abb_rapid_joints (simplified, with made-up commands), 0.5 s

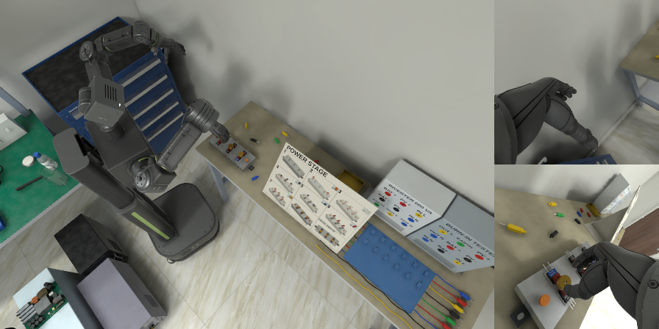R joints 123 0 -132 110 96 -77 156, 441 -52 89, 0 0 -100, 51 -86 0, 34, tips 12 16 104, 18 63 106, 4 63 106, -11 63 102, -23 64 91. L joints 147 78 -117 119 90 -81 40, 448 332 312, 0 0 -100, -100 0 0, 81, tips 13 10 103, 18 -89 104, 3 -90 105, -11 -90 102, -24 -88 86. Torso joints 676. Base. Camera 173 -792 1211, 22 42 -88, 82 -56 -7
T_ROB_R: MoveAbsJ [123.0,-0.3,-132.0,110.3,96.4,-76.8,156.2], v10, fine, tool0;
T_ROB_R: g_MoveTo 34.4;
T_ROB_R: Set_thumb [12.3,16.0,104.3];
T_ROB_R: Set_index [17.9,62.9,105.7];
T_ROB_R: Set_middle [3.7,63.2,105.7];
T_ROB_R: Set_ring [-10.7,63.1,102.0];
T_ROB_R: Set_little [-23.0,64.3,91.4];
T_ROB_L: MoveAbsJ [146.8,77.9,-117.5,118.9,89.7,-81.0,40.0], v10, fine, tool0;
T_ROB_L: g_MoveTo 80.6;
T_ROB_L: Set_thumb [12.6,10.4,103.3];
T_ROB_L: Set_index [17.7,-89.1,104.2];
T_ROB_L: Set_middle [3.4,-89.5,105.2];
T_ROB_L: Set_ring [-10.5,-90.1,102.1];
T_ROB_L: Set_little [-23.7,-87.9,85.7];
Set_torso [675.9];
Set_base [0.0,0.0,0.0];

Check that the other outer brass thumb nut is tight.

T_ROB_R: MoveAbsJ [128.3,19.8,-140.1,128.1,66.0,-64.4,134.8], v200, fine, tool0;
T_ROB_R: g_MoveTo 34.3;
T_ROB_R: Set_thumb [12.6,16.0,104.3];
T_ROB_R: Set_index [17.9,62.8,105.7];
T_ROB_R: Set_middle [3.7,63.7,105.7];
T_ROB_R: Set_ring [-10.6,63.2,101.9];
T_ROB_R: Set_little [-22.9,63.7,91.3];
T_ROB_L: MoveAbsJ [146.9,77.9,-117.4,118.8,89.8,-81.0,40.0], v10, fine, tool0;
Set_torso [674.9];
